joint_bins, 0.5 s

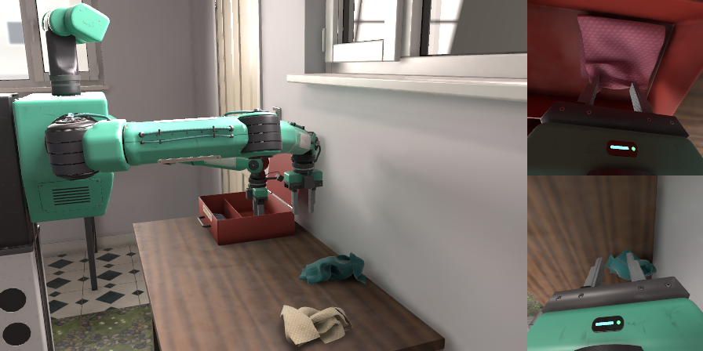R joints 93 14 -105 68 98 -78 -37, 703 -51 176, 0 0 -100, 100 0 0, 43. L joints 62 39 -72 80 69 -86 35, 663 268 57, 0 0 -100, -8 -100 0, 59. Torso joints 686. Base. Camera 130 -1332 618, 32 92 -23, 94 -33 -2

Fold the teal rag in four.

127 135 125 127 129 131 120 99 121 127 128 126 124 134 142 136 128 128 128 128
